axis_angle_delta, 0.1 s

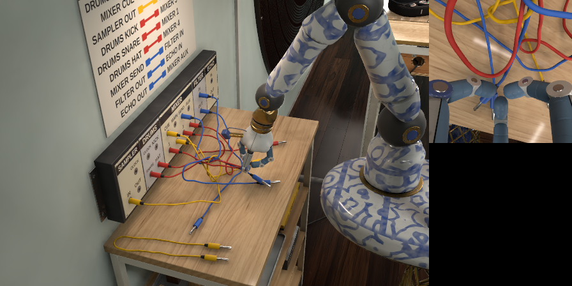R 444 33 66, 24 -3 -97, -7 -100 2, 10, tips 0 -15 132, 11 7 132, -10 7 132. Base. Camera 90 1079 896, 33 -76 -56, -93 -37 -5

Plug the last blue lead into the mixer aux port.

position: -1.4 0.2 2.3; rotation: -0.51 0.85 -0.16 0.2; gripper: 2.1; thumb: 0.0 -0.3 0.0; index: 0.5 0.2 0.1; middle: -0.5 0.3 0.1
